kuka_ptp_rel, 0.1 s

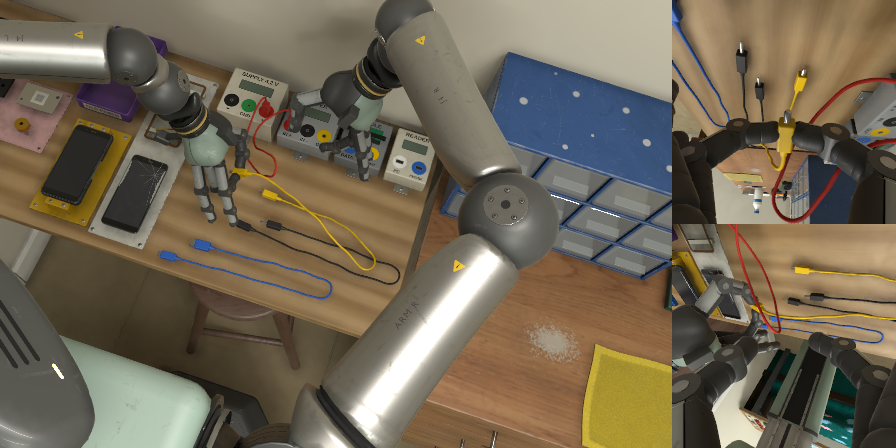R joints 108 28 -112 74 -70 47 -129, 582 -112 215, -25 43 -87, -6 -90 -43, 40, tips 0 -30 145, 23 100 131, 0 28 147, -23 102 130. L joints 92 29 -104 99 -51 9 -18, 528 -5 98, -1 -46 -89, 100 1 -1, 6, tips 0 14 128, 23 -85 142, 0 -10 130, -23 -87 141. Torso joints 742. Base. Camera 76 -232 1126, 38 4 -92, 31 -95 9

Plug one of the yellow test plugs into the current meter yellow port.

R: PTP_REL {A1 -0.28, A2 -0.44, A3 0.37, A4 0.00, A5 0.21, A6 -0.30, A7 0.61}
R: GRIP(40.8)
L: PTP_REL {A1 -2.39, A2 3.26, A3 1.31, A4 0.16, A5 4.70, A6 2.83, A7 -2.39}
L: GRIP(0.0)
L: SET_index({index_x 0.0, index_y 1.6, index_z 1.0})
SET_torso({t1 1.0})
